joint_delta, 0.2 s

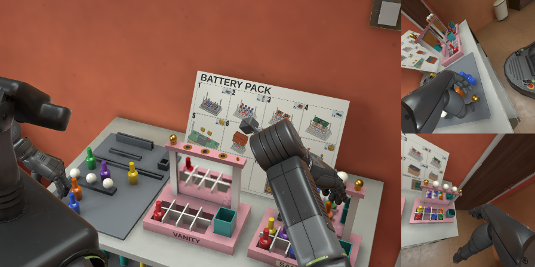R joints 106 63 -73 117 -107 98 -116, 457 -291 344, 0 0 -100, 96 -26 0, 96, tips 15 -12 123, 21 106 124, 4 106 125, -13 107 122, -28 104 102. L joints 92 105 -114 119 113 -44 -62, 276 389 61, 0 0 -100, -53 85 0, 27, tips 14 -26 124, 24 -68 126, 6 -68 125, -10 -40 66, -21 -39 59. Torso joints 265. Camera -201 -626 1039, 59 55 -59, 68 -73 -1

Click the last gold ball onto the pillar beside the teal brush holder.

L500498501501497501504501t500500500i500500500m500500500r500500499l499500500
